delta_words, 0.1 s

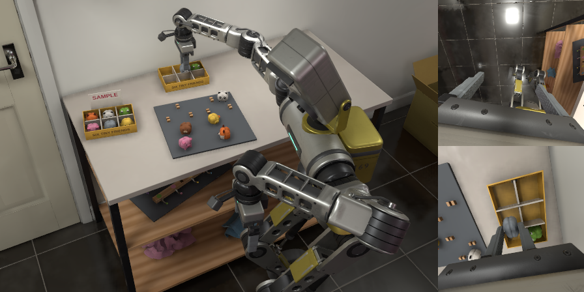R -126 1132 1654, 0 100 0, -33 0 95, 30. L 75 961 717, 0 100 0, -21 0 98, 110. Base. Camera 2028, 1 69 72, 100 -1 0

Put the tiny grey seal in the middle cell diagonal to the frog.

R left 1 down 12 near 2 tipaway 0 close 1 B500500500
